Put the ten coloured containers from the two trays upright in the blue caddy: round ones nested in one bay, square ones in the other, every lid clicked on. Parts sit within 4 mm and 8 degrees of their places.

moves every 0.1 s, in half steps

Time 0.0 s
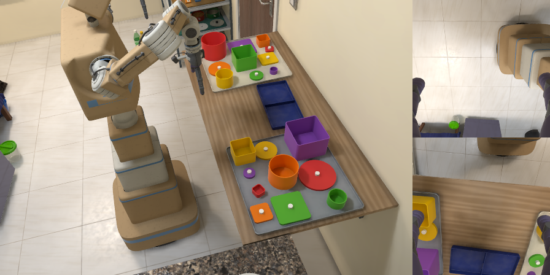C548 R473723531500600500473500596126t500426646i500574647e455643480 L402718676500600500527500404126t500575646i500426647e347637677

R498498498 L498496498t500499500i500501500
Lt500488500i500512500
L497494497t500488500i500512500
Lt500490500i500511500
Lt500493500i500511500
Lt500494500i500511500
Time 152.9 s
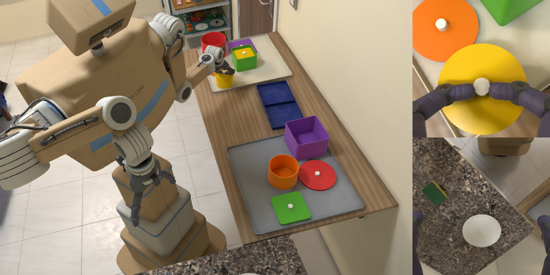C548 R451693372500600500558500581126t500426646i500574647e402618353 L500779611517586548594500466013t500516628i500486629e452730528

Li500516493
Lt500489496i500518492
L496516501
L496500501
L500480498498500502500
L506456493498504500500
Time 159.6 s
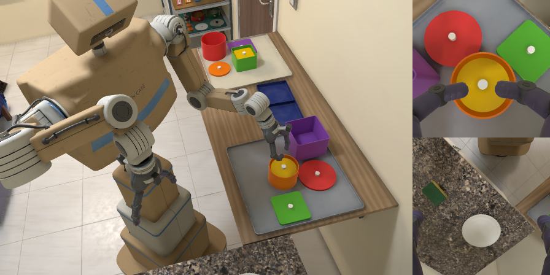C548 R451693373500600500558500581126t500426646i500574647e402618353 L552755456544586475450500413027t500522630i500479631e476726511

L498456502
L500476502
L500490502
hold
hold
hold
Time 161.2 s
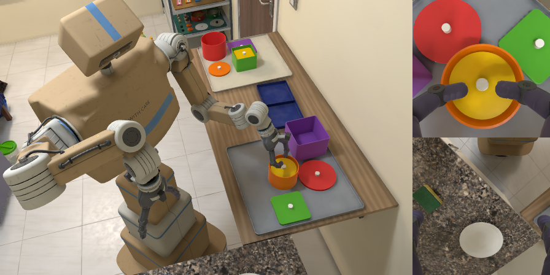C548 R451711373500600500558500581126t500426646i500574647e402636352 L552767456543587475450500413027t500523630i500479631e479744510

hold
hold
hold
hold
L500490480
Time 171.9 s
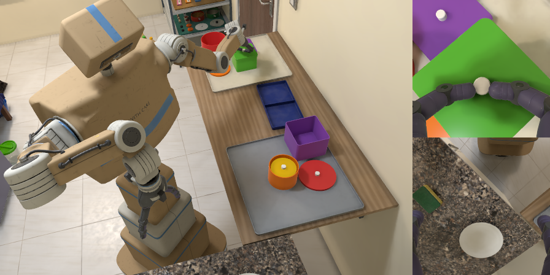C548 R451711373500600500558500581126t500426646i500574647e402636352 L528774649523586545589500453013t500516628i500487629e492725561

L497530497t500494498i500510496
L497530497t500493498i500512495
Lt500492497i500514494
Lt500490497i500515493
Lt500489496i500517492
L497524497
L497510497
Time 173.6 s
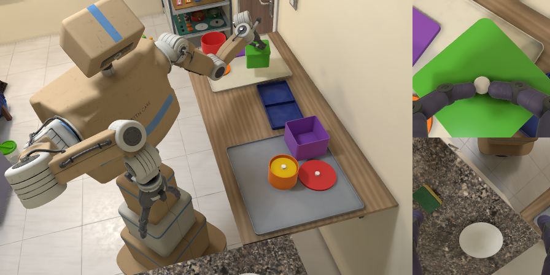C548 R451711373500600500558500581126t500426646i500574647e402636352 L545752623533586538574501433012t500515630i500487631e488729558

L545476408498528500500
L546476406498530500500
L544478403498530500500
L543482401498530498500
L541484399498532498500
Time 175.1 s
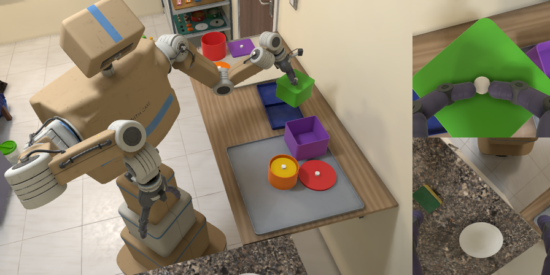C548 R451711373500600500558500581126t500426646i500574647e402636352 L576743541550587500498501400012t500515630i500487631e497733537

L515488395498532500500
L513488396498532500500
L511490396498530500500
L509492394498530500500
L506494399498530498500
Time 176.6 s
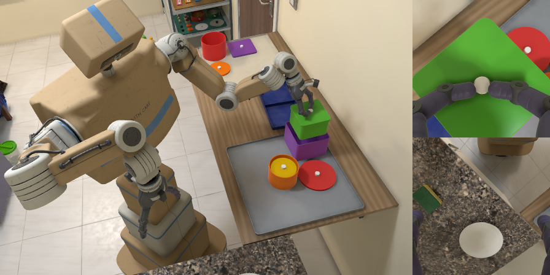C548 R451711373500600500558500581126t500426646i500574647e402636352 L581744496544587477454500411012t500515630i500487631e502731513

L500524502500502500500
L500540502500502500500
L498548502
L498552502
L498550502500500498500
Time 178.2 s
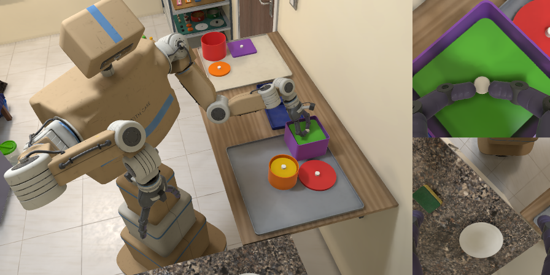C548 R451711373500600500558500581126t500426646i500574647e402636352 L582773497544587476453500412012t500516630i500487631e492735500

Lt500504500i500496500
Lt500507500i500492499
Lt500505500
Lt500502500i500496500
hold
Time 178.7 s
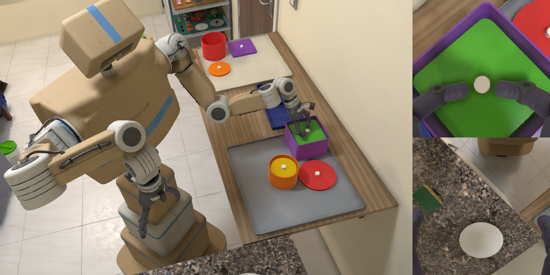C548 R451711373500600500558500581126t500426646i500574647e402636352 L582772497544587476453500412027t500522630i500479630e492735500

L496482501
L492458506500498500500
L479450530500490500500
L457464562498480498500
L442482583498472498500t500501500i500499500
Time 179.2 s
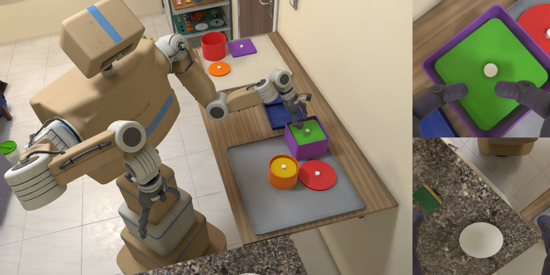C548 R451711373500600500558500581126t500426646i500574647e402636352 L578764504547586480460500408026t500522630i500479631e490739508

L439494591498466498500
L438502593498464498500
L438508593500464498500
L441510591500464498500
L441512591500462498500
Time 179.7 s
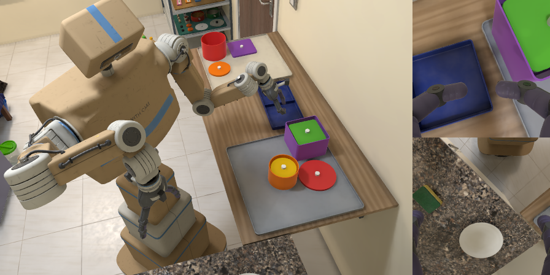C548 R451711373500600500558500581126t500426646i500574647e402636352 L561765529553585496492500400028t500523630i500478631e475746524

L442512585500460498500
L442512585500460498500
L444514584500462498500
L447514582500462498500
L449514581502460498500
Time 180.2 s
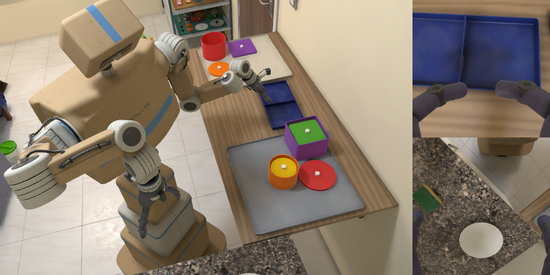C548 R451711373500600500558500581126t500426646i500574647e402636352 L547769552553583514527499404028t500523630i500478631e460748533

L450514579502460498500
L450514575502462498500
L448516576502462498500
L450516577502462498500
L452516575502462498500
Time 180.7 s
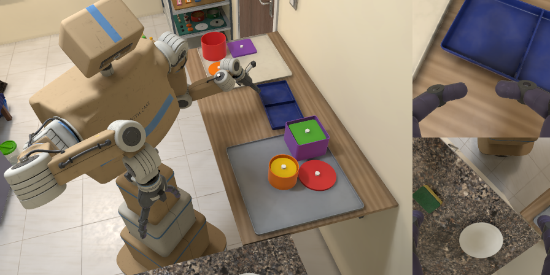C548 R451711373500600500558500581126t500426646i500574647e402636352 L533773573546582534560500420028t500523630i500478631e452747537

L450518577502462498500
L453518573502464498500
L462520561502470498500
L469520546502478500500
L480516526502486500500
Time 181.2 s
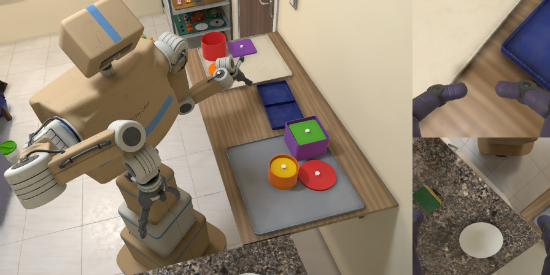C548 R451711373500600500558500581126t500426646i500574647e402636352 L522778590535581547581500441028t500523630i500478631e453749529

L489508512
hold
hold
hold
hold
L500498502
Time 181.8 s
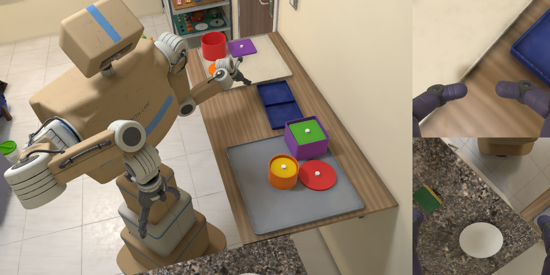C548 R451711373500600500558500581126t500426646i500574647e402636352 L521780592533581548582500443028t500523630i500478631e454749527

hold
hold
hold
B498502500
B492507500
B483515500
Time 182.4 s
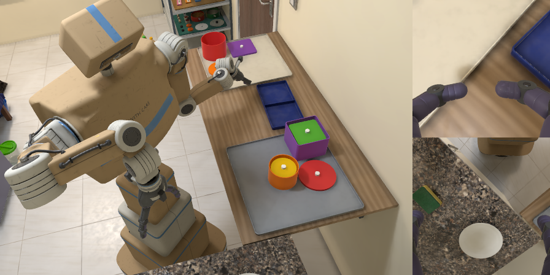C548 R451712374500600500558500581126t500426646i500574647e402636354 L521779593533581549582500443028t500523630i500478631e454749529

B475523500
B469528500
L500504508 B465532500
B463533500
B463533500
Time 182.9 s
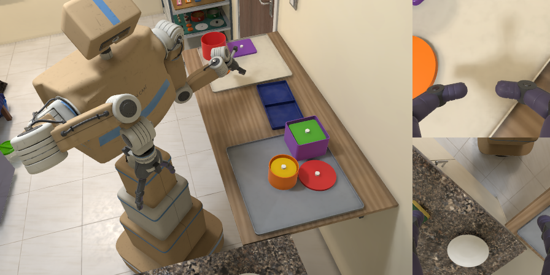C548 R446711395500600500558500581126t500426646i500574647e397636376 L516780614534581548582500443028t500523630i500478631e449749551

B466531500
B470527500
B478520500
B486512500
hold
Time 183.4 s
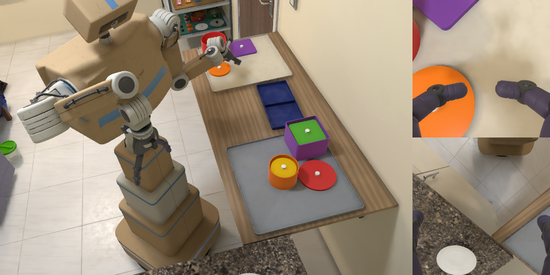C548 R442711416500600500558500581126t500426646i500574647e393637395 L512780635533581548582500443028t500523630i500478631e445749570

hold
hold
hold
hold
hold
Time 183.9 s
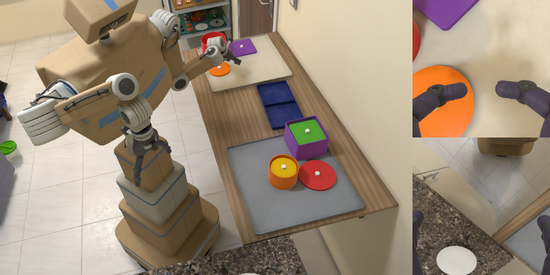C548 R442711416500600500558500581126t500426646i500574647e393636395 L512780635533581548582500443028t500523630i500478631e445749570

hold
hold
hold
hold
L487490505500496500500
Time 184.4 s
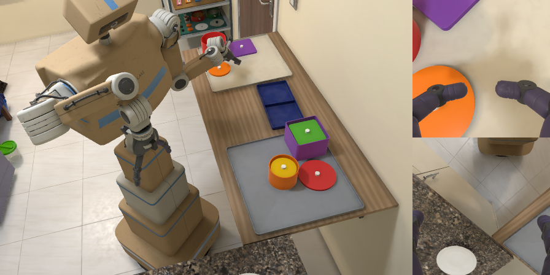C548 R441711416500600500558500581126t500426646i500574647e393636395 L512780635533581548582500443028t500523630i500478631e445749570

L473484510500490500500
L453494516500482498500
L438510521500476498500
L438520519502474500500
L445522516502476500500
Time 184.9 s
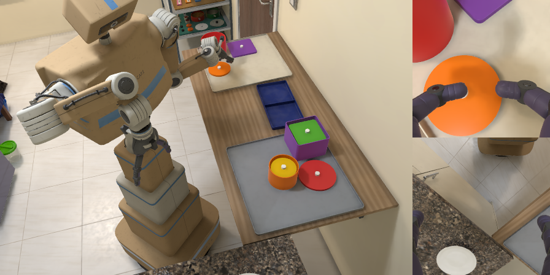C548 R441711416500600500558500581126t500426646i500574647e393636395 L500780639525580554591500458028t500523630i500478631e438748574

L460522514502484500500
L477520509500490500500
L489512504
hold
hold
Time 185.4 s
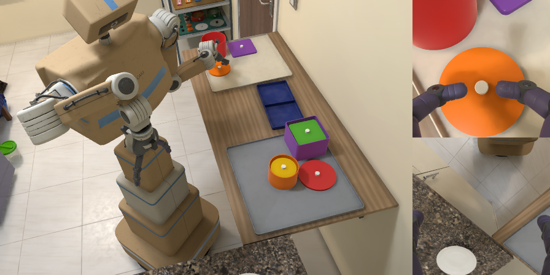C548 R441711416500600500558500581126t500426646i500574647e393636395 L494785641520580556594500466028t500523630i500478631e437749568

hold
hold
L498498502
L497498503
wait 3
L498514500t500498499i500502499
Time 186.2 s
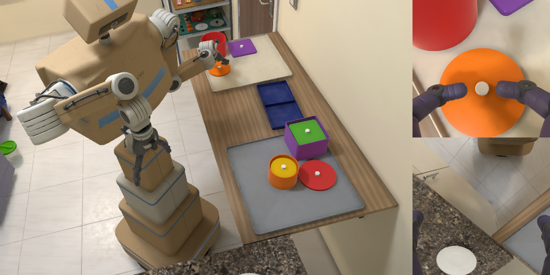C548 R441711416500600500558500581126t500426646i500574647e393636395 L494785641520580556594500466028t500523630i500478631e437749568

L498528500t500496498i500506498
L498534500t500498499i500502499
L498530500t500497500i500504499e496500481
L496520499t500501501i500498501
L496510499
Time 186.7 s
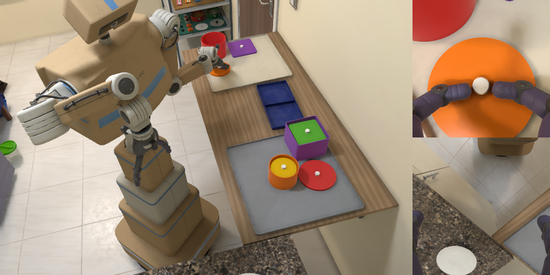C548 R441711416500600500558500581126t500426646i500574647e393636395 L494792641520580556594500466021t500519629i500482629e437749562

hold
L498500500
Lt500496501i500504501
hold
Lt500496501
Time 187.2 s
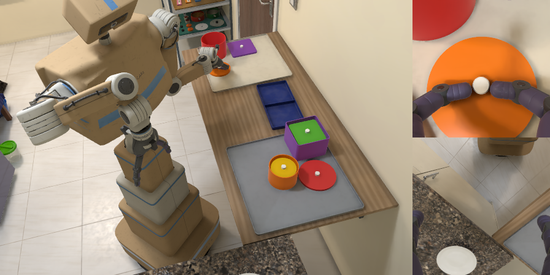C548 R441711416500600500558500581126t500426646i500574647e393636395 L494793641520580556594500466017t500517630i500483631e437749561

Lt500497500i500505500
Lt500497500i500505500
Lt500499500i500501500
Lt500498498i500506497
Lt500494496i500512493
Lt500490494i500517490
hold
Lt500489494i500517490
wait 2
Le487498511
Le467496536
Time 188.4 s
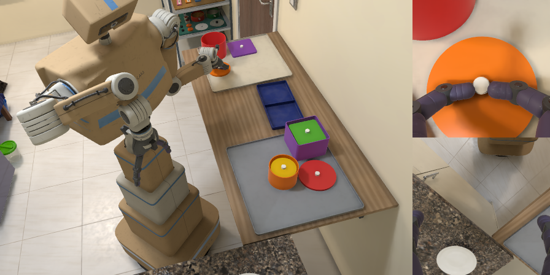C548 R441711416500600500558500581126t500426646i500574647e393636395 L494793641520580556594500466012t500515629i500486630e436748562

Le453490553
Le452486561
Le455482562
L500498502e462480561
L505480497500502500500e473480555
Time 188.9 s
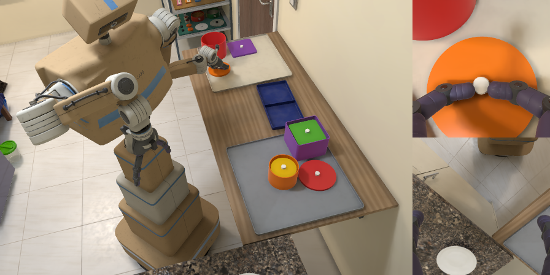C548 R441711416500600500558500581126t500426646i500574647e393636395 L494793641520580557594500466012t500515629i500486630e424745578

L510454490500506500500t500490494e481478559
L529440472500514500500t500493497i500512494e492472574
L553440446500526498500t500494497e509462598
L561454428500532500500t500493496i500513493e529454609
L562466417498534502500t500491495i500515492e546450605
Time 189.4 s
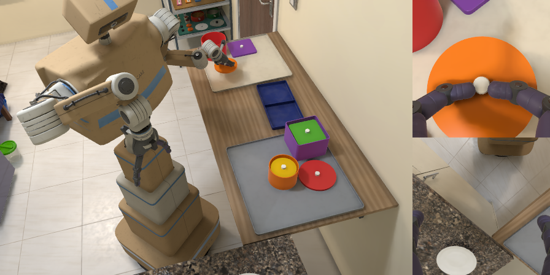C548 R441711416500600500558500581126t500426646i500574647e393637395 L504780630530579553587500451012t500515630i500486630e424735601

L559474409498536500500t500490494i500516490e560450587
L557478402498538500500t500489493i500517489
L549482398500540500500
L542484395500540500500t500488493i500518489
L537484391498540500500
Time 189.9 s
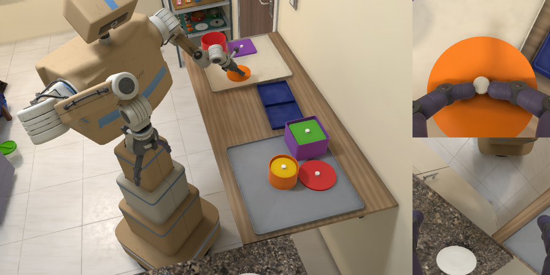C548 R442711416500600500558500581126t500426646i500574647e393636395 L520776605546579540565501424012t500515630i500486631e445721621

L531486390498540500500
L524486391498540500500
L521484390498540500500
L517484387498540502500
L513486386498540502500
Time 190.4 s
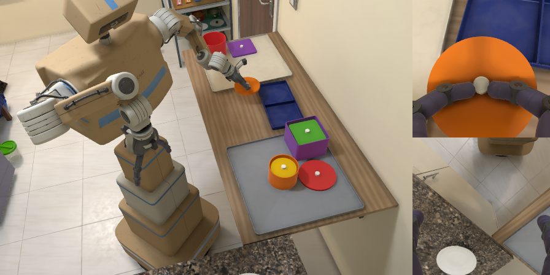C548 R442711416500600500558500581126t500426646i500574647e393636395 L527774576556580522534501406012t500514630i500486631e464718620

L510486381496542499500
L509484385496540499500
L508484383498540500500
L506486382498540500500
L505486384498538500500
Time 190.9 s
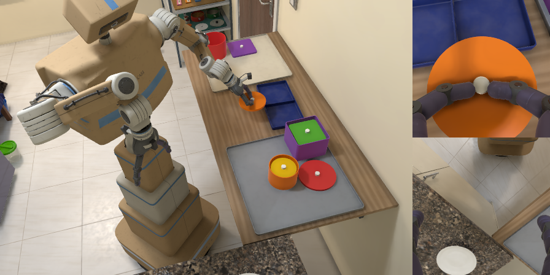C548 R441711416500600500558500581126t500426646i500574647e393636395 L531771545560580500499501400012t500514630i500486631e470729606

L506486382498536500500
L507486387498532498500
L507484385498532498500
L509484387498530500500
L510486390498528500500
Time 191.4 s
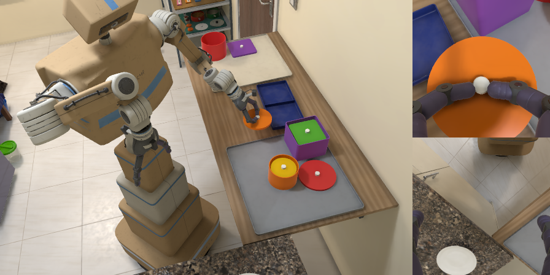C548 R441711416500600500558500581126t500426646i500574647e393636395 L533769517558580484472501404012t500514630i500486631e473741583

L513488388498526500500
L516488391498522500500
L522488392498518500500
L526490393498518500500
L532490394498516500500
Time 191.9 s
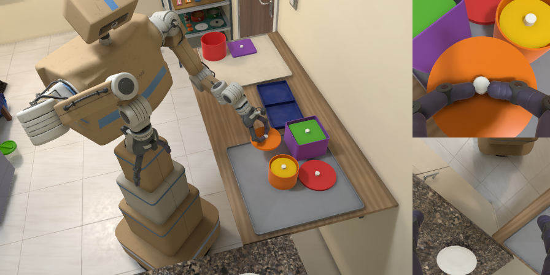C548 R441711416500600500558500581126t500426646i500574647e392636395 L539767484552580471451501413012t500514630i500486631e475742555

L535490397498512500500
L540492404498510498500
L545496410498508498500
L537502435498506500500
L528510459
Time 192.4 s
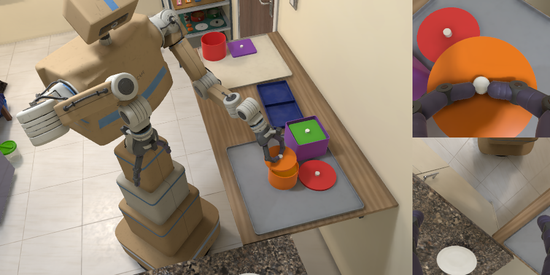C548 R441711415500600500558500581126t500426646i500574647e392636395 L550766458549580466443501418012t500514630i500486631e481731532

L514510483
L504502499
Lt500491495i500516491
Lt500494497i500511494
Lt500495497i500510495
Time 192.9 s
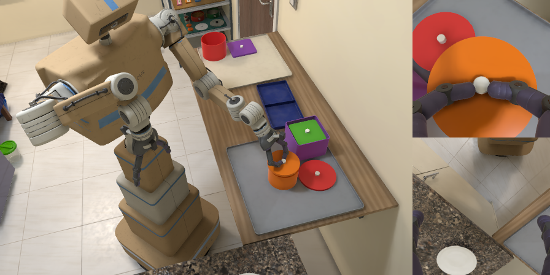C548 R441711416500600500558500581126t500426646i500574647e392636395 L552768455549580466443500418012t500515630i500486631e481729530

hold
L501498504
hold
L501496504
hold
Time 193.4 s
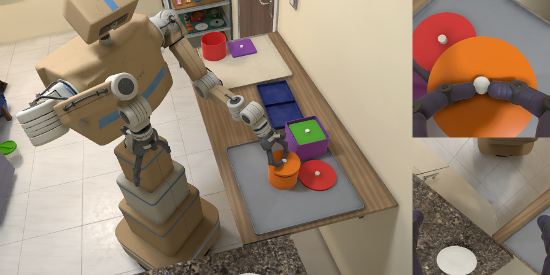C548 R441711416500600500558500581126t500426646i500574647e392636395 L552768456550580466443500418012t500515630i500486631e482729530

hold
L497504503497500495500
L497510505492500492500
L496512507492500492500e496514520
L496512507493500494500
